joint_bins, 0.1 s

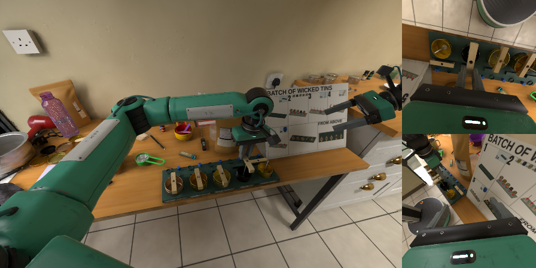R joints -61 135 54 72 164 -69 98, 697 -265 233, 3 77 -64, 100 -4 0, 100. L joints 89 17 -82 95 -91 98 -73, 562 -5 109, 0 0 -100, -49 87 0, 15. Torso joints 464. Base. Head 18 38. Camera 138 25 517, 75 24 -62, 31 -95 0

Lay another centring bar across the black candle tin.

128 128 128 128 128 128 128 232 125 128 126 128 125 126 128 0 128 128 128 128 128 128
